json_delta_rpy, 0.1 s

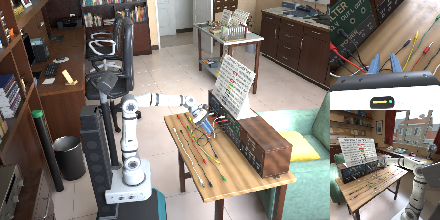R 577 -4 868, 53 -36 -76, -58 -81 -2, 26. Camera 257 -1567 1862, 3 88 -47, 100 -7 -7

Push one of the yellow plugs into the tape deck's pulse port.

{"arm": {"position": {"x": -0.2, "y": -24.0, "z": -2.0}, "rotation": {"roll": 0.4, "pitch": 0.1, "yaw": -3.6}}}
